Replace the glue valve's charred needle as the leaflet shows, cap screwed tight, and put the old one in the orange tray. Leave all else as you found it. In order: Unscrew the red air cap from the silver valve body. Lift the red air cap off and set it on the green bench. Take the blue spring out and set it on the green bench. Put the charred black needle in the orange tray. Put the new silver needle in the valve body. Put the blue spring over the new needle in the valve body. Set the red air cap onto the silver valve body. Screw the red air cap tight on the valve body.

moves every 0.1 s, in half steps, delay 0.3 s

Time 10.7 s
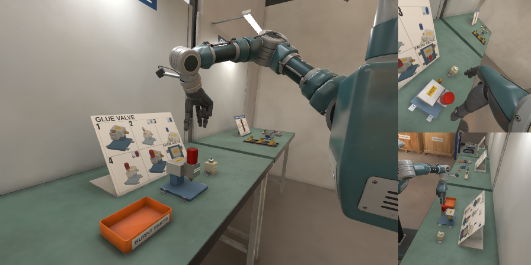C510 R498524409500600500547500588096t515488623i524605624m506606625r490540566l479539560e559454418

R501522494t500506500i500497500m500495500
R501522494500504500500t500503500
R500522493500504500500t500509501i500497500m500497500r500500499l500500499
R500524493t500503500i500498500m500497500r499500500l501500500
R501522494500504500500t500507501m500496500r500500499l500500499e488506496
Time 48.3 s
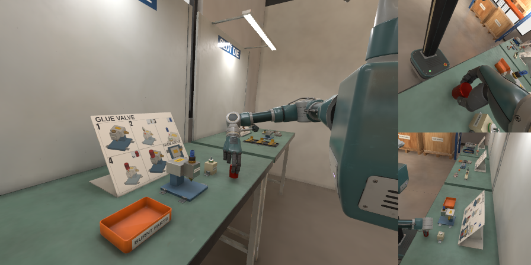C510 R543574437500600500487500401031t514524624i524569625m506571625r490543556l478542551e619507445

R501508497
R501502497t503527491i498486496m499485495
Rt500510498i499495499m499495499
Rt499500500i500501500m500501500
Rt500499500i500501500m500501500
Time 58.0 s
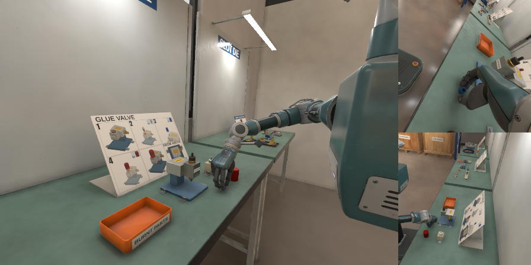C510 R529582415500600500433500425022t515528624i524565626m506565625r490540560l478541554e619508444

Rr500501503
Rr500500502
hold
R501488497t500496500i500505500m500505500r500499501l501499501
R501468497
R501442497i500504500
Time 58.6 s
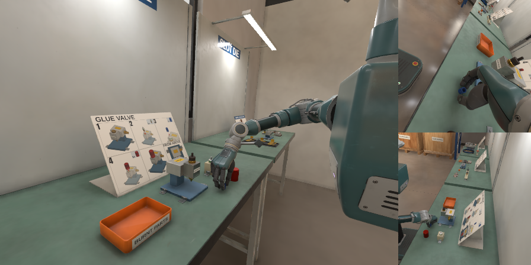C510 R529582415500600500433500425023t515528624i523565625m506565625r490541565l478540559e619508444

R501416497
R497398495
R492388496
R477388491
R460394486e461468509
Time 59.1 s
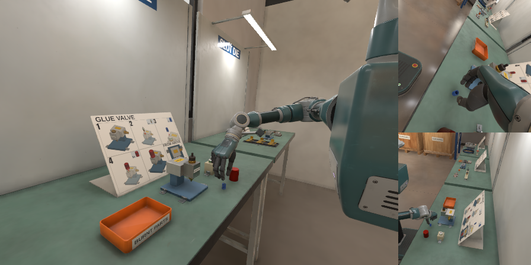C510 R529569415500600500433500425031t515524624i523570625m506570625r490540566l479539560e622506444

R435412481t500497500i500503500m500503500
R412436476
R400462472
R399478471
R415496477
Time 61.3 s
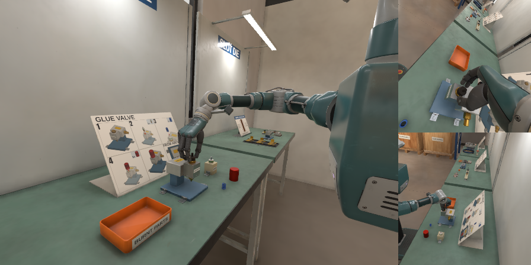C510 R497552407500600500433500425029t515525624i523569626m506569625r490540566l479539560e590498447

Rt500504500i500494500m500495500
Rt500499500i500494500m500495500
Ri500499499m500495500
Rt501506498i499496498m500499499
R502500499t502516496i499494498m500497498r500500497l500500498
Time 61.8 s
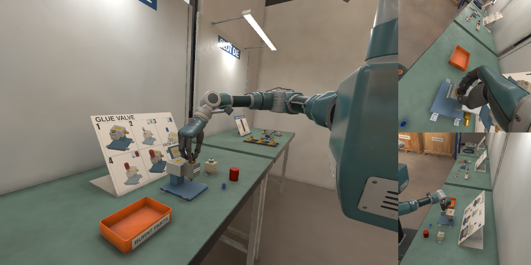C510 R497552407500600500433500425019t515529625i524562626m506563625r490540566l479539560e590498447

Rt502521494i499491498m500495497l501500497
Rt502519495i499491497m500494497r500500497
Ri498489497m500492497r500500497l501501497
Ri498489496r500500497
Rt502518494r500500497l500500498
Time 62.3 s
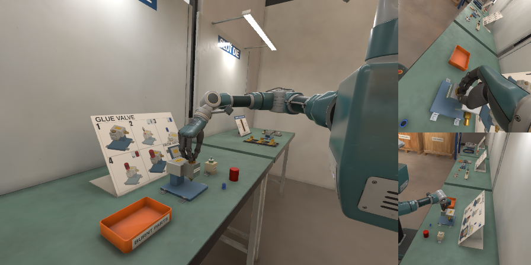C510 R497552407500600500433500425016t515531624i524562626m506562625r490540564l479539558e590498447

Ri498489496r500500497l500500498
R501496497t502519493l500500498
R501480497m500492496r500501497l500501498
R501460497t503520493i497489496l500501498
R501442497
R501434494
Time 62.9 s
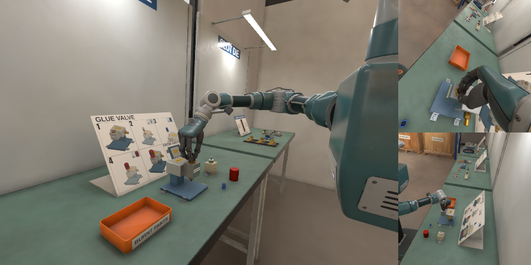C510 R497552407500600500433500425016t515531624i525561626m506561625r490540559l479539554e590498447

R497436488502502503500t502519494i498488496r499501499l500501499e498474497
R487444477506506506500e492470496
R471466452512512511500e478468493
R453488428518518517500r500502499e461462488
R440504410523524521500e439456480
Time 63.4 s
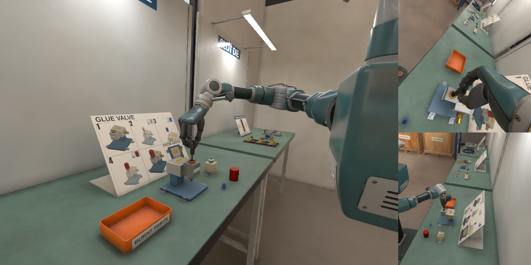C510 R497539406499600500433500426016t515531624i524561626m507561625r490541557l479541552e590494446

R436506403527526523500
R435508399529526522500
R435510399529526522500
R435516399530526521500
R435524402533526521500
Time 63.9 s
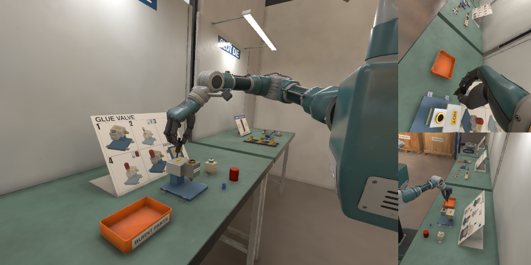C510 R485536390487598517422501438016t515530624i524561626m507561625r490543556l478541551e578483442

R439546408534528518500e360490394
R447566420533528517500
R463580441529524515500
R476586461525520512500
R488578479520516508500
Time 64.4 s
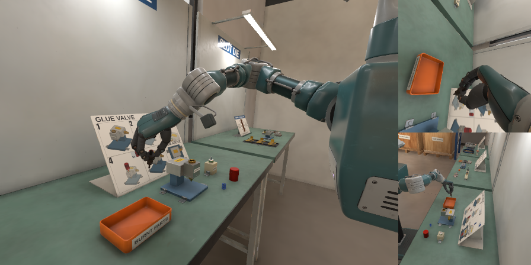C510 R468541368479586546410501457016t515530624i524561626m507561625r490543556l478541551e545475422

R495560489513510506500e461534456
R499532496
hold
hold
hold
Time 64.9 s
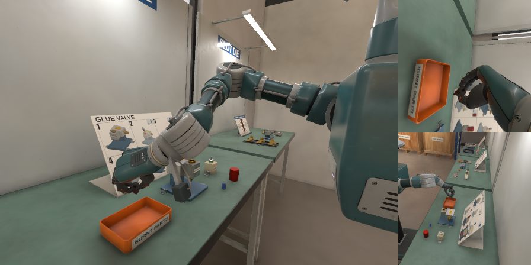C510 R462559359481574565404500472016t515530624i524561626m507561625r490543556l478541551e526484402

Rt503520494m499492497
hold
hold
R502516499
R502534499500502500500
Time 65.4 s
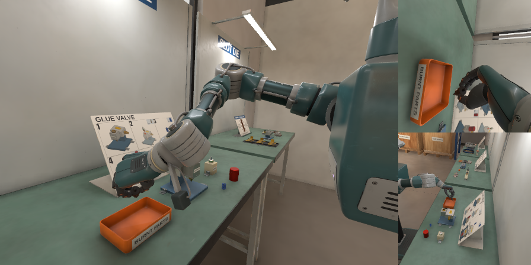C510 R462561359481573565404500472016t515530624i524561626m507561625r490543556l478541551e525485402

R500554500e490560507
R499558498e491568508
R502554496e492560503
R503540491e493546497
R506530487e495544496
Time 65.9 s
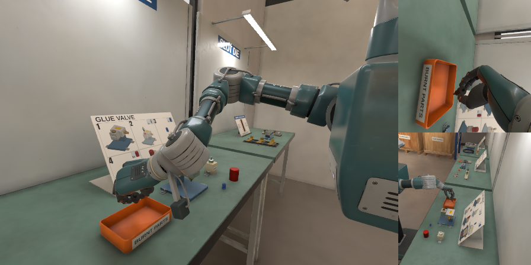C510 R462567359482573565404500473016t515531624i524561626m506561625r490543556l478541551e524490402

R504524485e497542499
R504522485e495540496
R504520488
R503516491e500524500
Rt502515496i498490497m500494498
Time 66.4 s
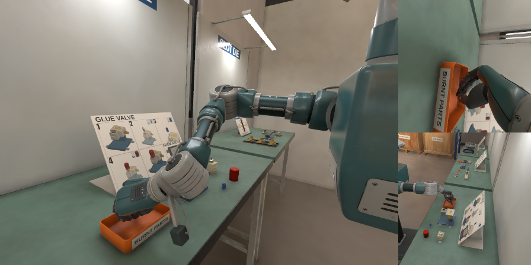C510 R463577357481573565404500473016t515531624i524561626m506561625r490543556l478541551e522503402

R502502499500502500500t501505499i499497499m500498499
Rt500499500i500501500m500501500
Rt500499500
Rt500499500i500502500m500502501
Rt500498499i500502499m500503500
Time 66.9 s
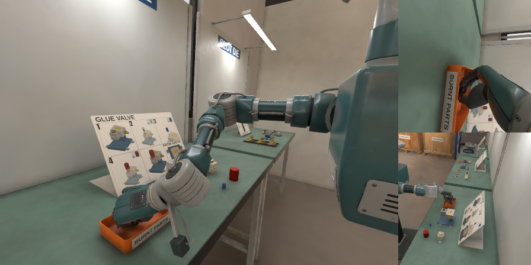C510 R463580356482573566404500473017t515530624i524562626m506561625r490543556l478541551e522508401

Rt500495499i500507499m500506500r500499501l500499501
Rt500494500i499508499m500506500r500499502l501498503
Rt500497500i499505500r500498506l501498505
Ri499501500m501502500r500499504l500499503
Rr500497504l500500502
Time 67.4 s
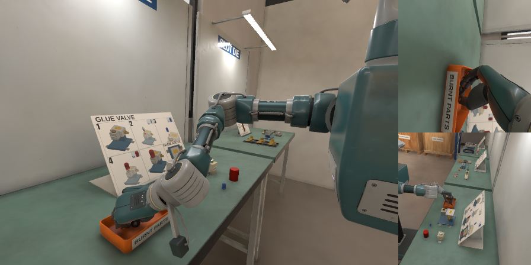C510 R463580356482573566403500474024t515527624i524566625m506565625r490543556l478541551e522508401

Ri500499500r500498503l500500502
Rr500499503
Rr500500502
Rr500500502l500500502
Rr500500502
R501488497497500499500t500499500i500501500m500502500r500501501
R502470499493500497500r500501501l501500501
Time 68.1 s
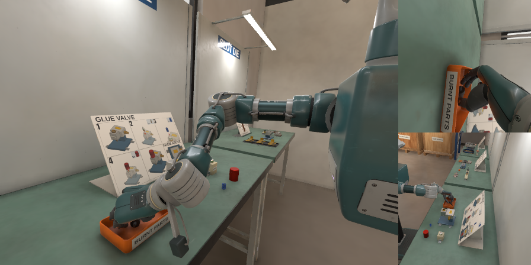C510 R463580356482573566403500474031t515524624i524570625m507569625r490539564l478539557e522508401

R501442502488500496500
R502418503482500495500
R506398508475498495500e536442551
R513390520471494493500
R525394541467492490500t500497500i500503500m500503500
R538408561466488489500
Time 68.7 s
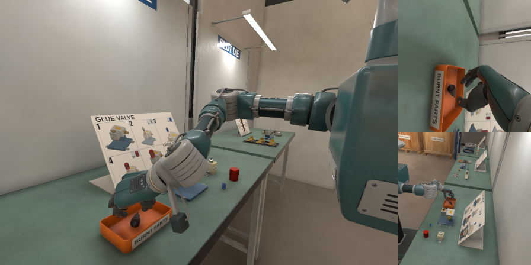C510 R463570356484579560403500474033t515523624i524571625m507571625r490540566l479539559e525503406

R549428578466486489500
R558452588471482488500e630498599
R564474597473480489500e639508588
R563486599476480489500e638514571
R565494598477480487500
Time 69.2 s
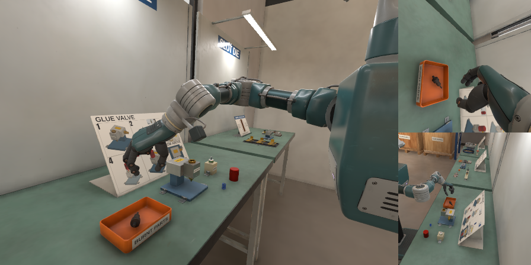C510 R470547367487593535406500466039t515520624i524574625m507574625r490540566l479539559e545492428

R562496598480480487500
R562498598481480489500
R561500599482480488500
R561502599486480490500
R558504598490482492500
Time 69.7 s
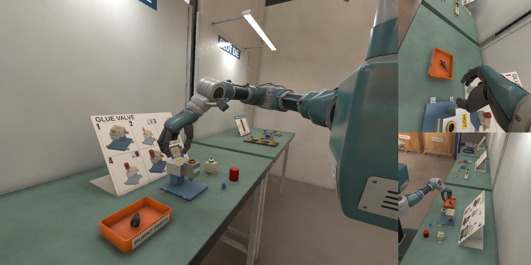C510 R486543391492599513413500450039t515520624i524574625m507574625r490540566l479539559e578496444

R556506599493484493500e563514501
R555506601497484495500e552508499
R553508602499486498500e547510498
R553512602501486497500e537512497
R550516601501486497500e527508497
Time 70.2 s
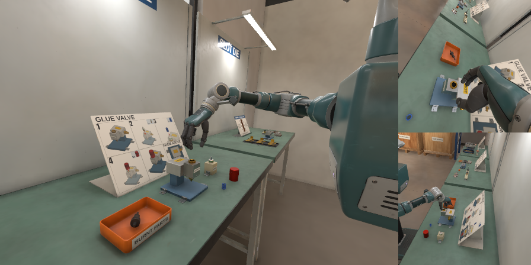C510 R501543416499600500422499438039t515520624i524574625m507574625r490540566l479539559e599502447

R548520598502486499500
R542534585500488500500
R532550563500492500500
R521560539502494499500
R512556518
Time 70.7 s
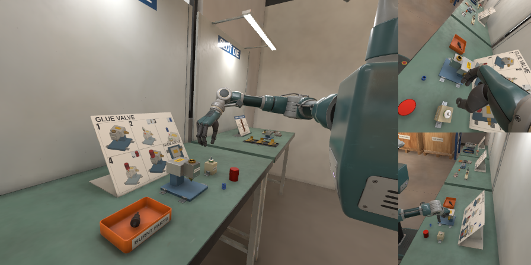C510 R514547443500600500430500428039t515520624i524574625m507574625r490540566l479539559e608505447

R505540504
hold
R501502497
hold
hold
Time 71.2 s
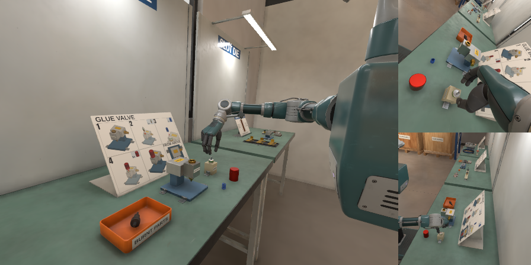C510 R519560453500600500434500425039t515520624i524574625m507574625r490540566l479539559e609509446

hold
R498512497t500502500i500499500m500499500
R496524498t501507500i500497500m500497500r500500498l500500499
R496534498t500501500i500499500m499500500r499500500l500500501
R499532498t500507499i500496499m500497499r500500499l500500499
R501530497t500498500i500499500m500499500r500500501l500500501
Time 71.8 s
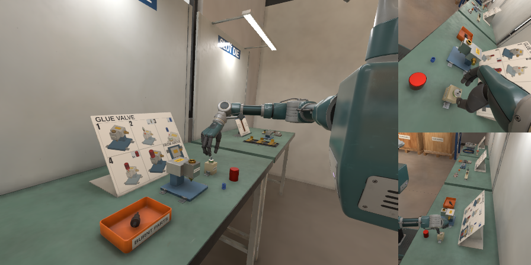C510 R519562453500600500433500425038t515521624i524574625m507574625r490540566l479539559e609509446

R501524497
R501514497m500500501e494496502
R501504497e500494500
hold
Rt500502500i500498500m500497500
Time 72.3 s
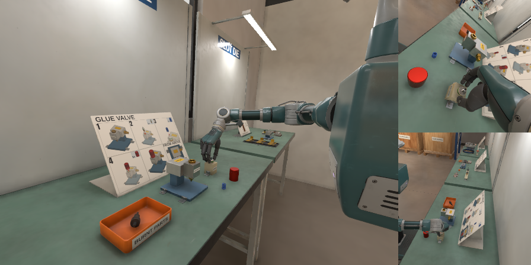C510 R518569453500600500434500425033t515523624i524571625m506572625r490540566l479539559e608511446

Rt500504500i500495500m500495500
Rm500495500
Rt500503500i500495500m500495500
Rt500503501i500495500m500495500
Ri500495500m500495500
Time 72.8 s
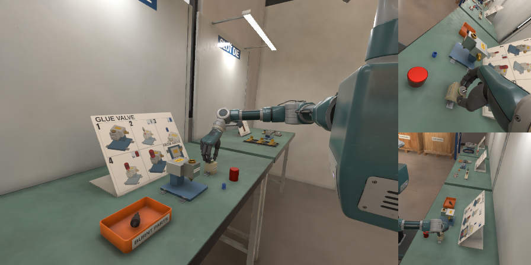C510 R518570453500600500433500425028t515525624i524568625m506568625r490540566l479539560e608510446

Rt500504500i500495500m500495500
Rt500505500i500495500m500499500
Rt500505499i500498499m500498499
Rt500512497i499495498m500494497r500500498l500500498
Rt501518494i498492497m499491496r500500497l501500497
Rt501514496i499493498m499493497
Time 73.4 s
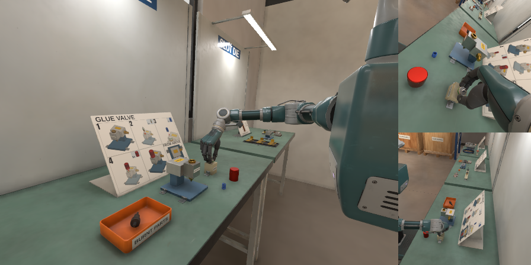C510 R518570453500600500433500425019t515528625i524562626m506562626r490540566l479539560e608510446

Rt501514496i499492498m499492497r500500497l501501497
Rt501514496m500491497r500500497
Rt501515496l500500498
Ri498491497r500500497l500500498
Rt502516495l500500498
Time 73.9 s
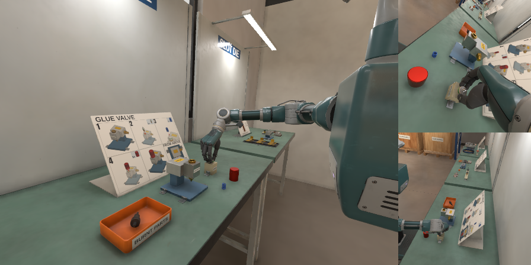C510 R518570453500600500433500425016t515530624i524562625m506562625r490540563l479539557e608511446

Rt502517495r500501497l500501498
R501488497l500501498
R501470497t502518494r500501498
R501450497i498491497m500491496r500501498l500501498
R501438497t502519494
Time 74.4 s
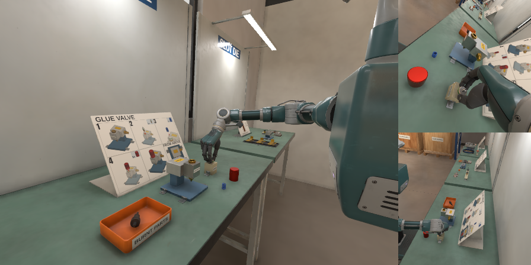C510 R518570453500600500433500425016t515530625i524561625m506561625r490540558l479540553e608511446

R499428496t502520493i498489496r499501499
R497420492m499490496r499502499
R492414477
R483410456
R470422433e479474502
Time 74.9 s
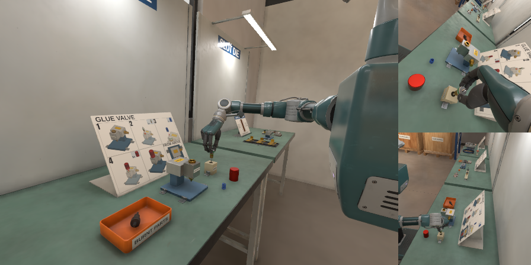C510 R518556453500600500433500425016t516530624i524561625m507561625r490542556l478542551e609508447

R460444414e475478502
R456466402e472482502
R455478396
R453482397
R452484395
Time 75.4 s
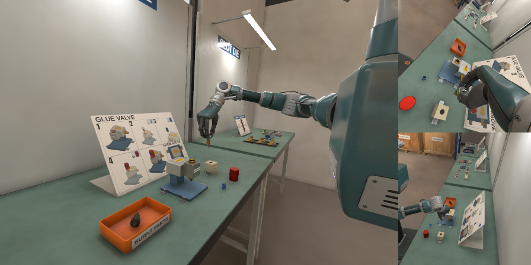C510 R512538439500600500433500425016t516530624i524561625m506561625r490543556l478542551e605502447

R457488402
R461494413
R472506437e467494498
R485522462
R495524482
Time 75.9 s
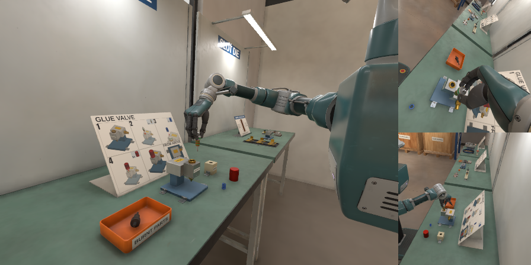C510 R500534414500600500434500425016t516530624i524561625m506561625r490543556l478542551e594500447

R500516493
hold
hold
hold
R501498497
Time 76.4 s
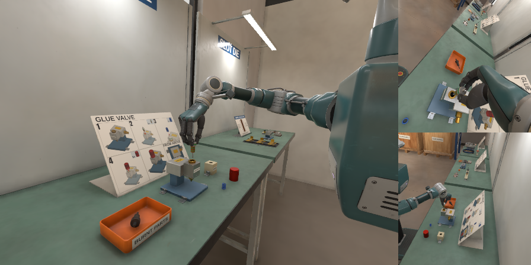C510 R497538407500600500433500425016t516530624i524561625m506561625r490543556l478542551e589500447

hold
Rt501520493
hold
R501500497
R498512497
R498524497
R498530497
R501526497
R501524497
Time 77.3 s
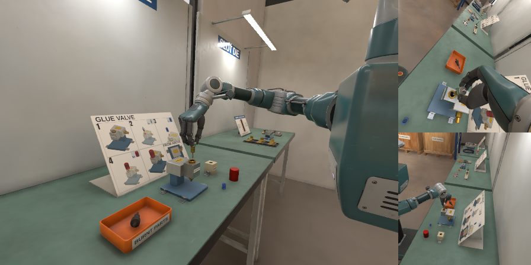C510 R497539407500600500434500425016t515530624i524561625m506561625r490543556l478542551e589500447

R501524497
R501524497
R501526497
R501526497
R501524497
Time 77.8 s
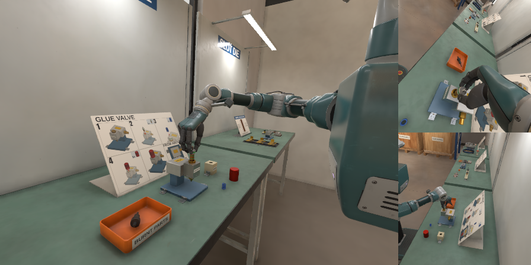C510 R497546407500600500433500425016t515530624i524561625m506561625r490543556l478542551e589503447

R501514497
hold
hold
Rt500515495i499492497m500493497
Rt500505499i499497499m500498499
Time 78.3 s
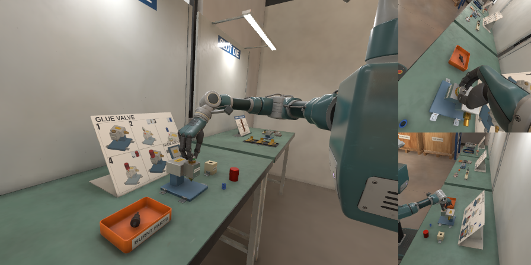C510 R497552407500600500434500425016t515530624i524561625m506560625r490543556l478542551e590506447

Rt500499500i500501500m500501500
Rt500499500i500502500
Rt500499500i500502500m500502500
Rt500498500i500502500m500503500
Rt500495500i500506500m500507500r500499501l500499501
Ri500506500r500499502
Rt500498500r500498506l500499504
Rr500499504l501499504
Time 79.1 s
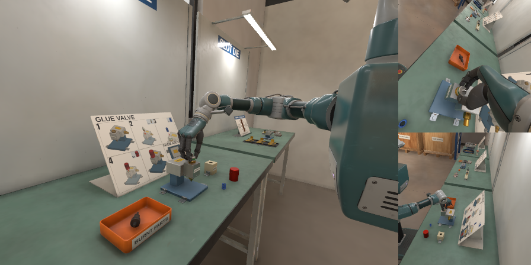C510 R497552407500600500434500425021t515527624i524564625m506563625r490543556l478542551e589506447

Rm501501500r500499503l501499506
Rr500498504
Rl501499504
Rl500500502
Rr500500502
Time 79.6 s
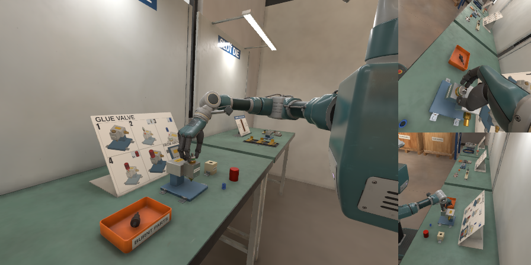C510 R497552407500600500434500425030t515524624i524569625m506569625r490541561l478540555e590506447

Rr500501501l500500501
R501490497r500501501
R501474497r500501501e502484499
R503454498
R512438499
R534446504
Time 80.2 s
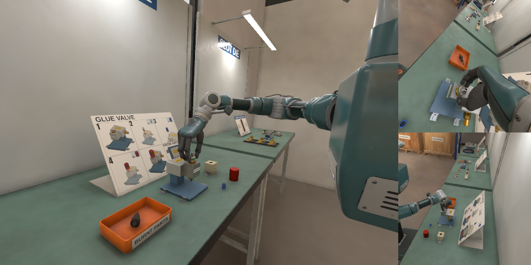C510 R497552407500600500434500425031t515524624i524570625m507569625r490540565l478539560e590506447

R565472512
R591502519
R603518521
R597536520
R585554516
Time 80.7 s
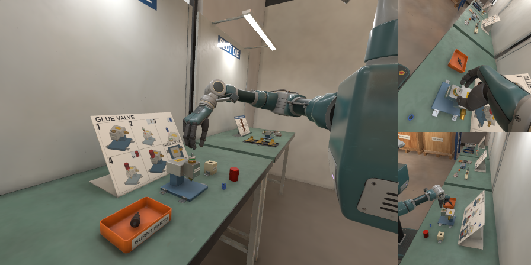C510 R503541408500600500434500425031t515524624i524570625m507569625r490540566l479539560e596501447

R565572512e573514483
R546584508e551510486
R527590504
R513590498
R504574499
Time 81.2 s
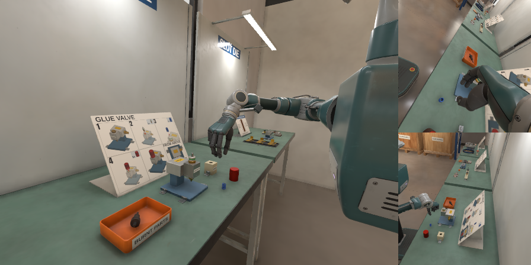C510 R525551414499600500433500425031t515524624i524570625m507569625r490540566l479539560e620506444

R501556497
R501532497
R501514497
hold
hold
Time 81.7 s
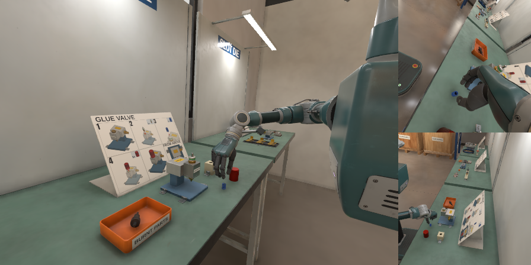C510 R529571415500600500434500425031t515524624i524570625m507569625r490540566l479539560e622509443

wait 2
R501512497t500501500i500499500
R501524497t500502500i500498500m500498500
R501530497t500504499m500498499l500500499
R499528498t500502500m500498500l501500500
R499526496t500504500i500499500m500498500
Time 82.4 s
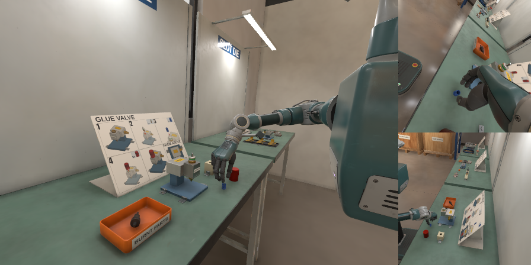C510 R529575414500600500434500425030t515524624i524569625m507569625r490540566l479539560e622510444

R499524496t500499500m500500501
R501514497
hold
hold
Rt500502500i500498500m500496499
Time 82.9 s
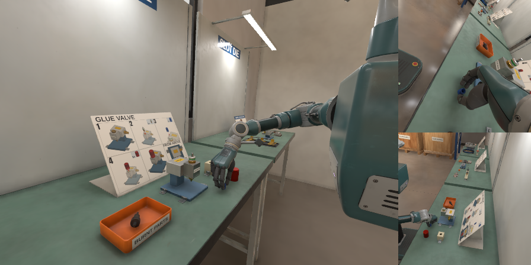C510 R529582414500600500434500425025t515528624i524567625m507567626r490540566l479539560e621511444

Rt500504500i500495500m500494499
hold
Rt500503500i500495500m500495500
Rt500503500i500495500m500496500
Rt500503500i500495500m500496500
Rt500503500i500495500m500495500
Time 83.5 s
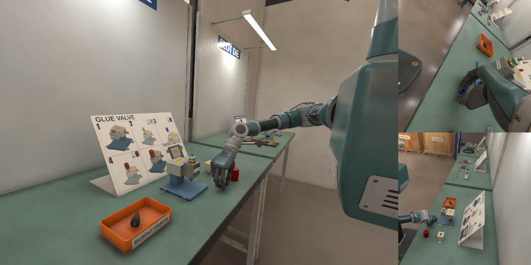C510 R529582414500600500434500425019t515529624i524563625m507562625r490540566l479539560e621512444

Rt500503500i500495500m500496500
Rt499501500i500495500m500495500
Ri499499500m500499500
Rt500506499i499498499m499498499r500500499l500500499
Rt501511497i499497498m499497498r500500497l500500497
